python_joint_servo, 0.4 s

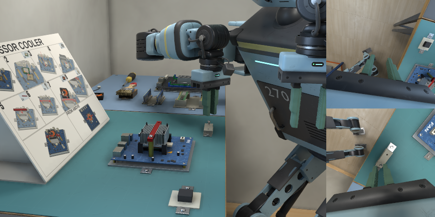R joints 124 28 -78 132 98 -99 4, 342 -80 55, 0 1 -100, 98 18 0, 15. L joints 144 68 -83 123 111 -106 113, 400 313 148, 0 0 -100, 81 -59 0, 34. Torso joints 291. Base. Camera 912 748 348, -43 -86 -28, -89 45 1
right.servo_j([2.160, 0.489, -1.354, 2.310, 1.703, -1.721, 0.077])
right.gripper.move(0.015)
left.servo_j([2.510, 1.185, -1.455, 2.155, 1.930, -1.855, 1.972])
left.gripper.move(0.034)
torso.move(0.291)
base.move(0.000, 0.000, 0.000)

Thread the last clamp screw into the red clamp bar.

right.servo_j([2.141, 0.494, -1.372, 2.318, 1.674, -1.713, 0.080])
